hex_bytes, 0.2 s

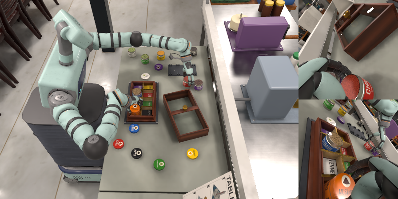R -131 1008 787, 0 100 0, 73 0 68, 51, tips 13 8 105, 21 71 105, 4 72 105. L 173 1028 1002, 0 100 0, -39 0 92, 57, tips 13 -5 105, 20 -76 106, 6 -73 106. Base. Camera 1873, -4 77 64, 100 5 0

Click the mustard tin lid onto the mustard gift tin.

7FE7FF7C18008008004C67FF7BF7F98028408007FF84A8007FE80380A8008008005F88017E7800800810800800824800800800800
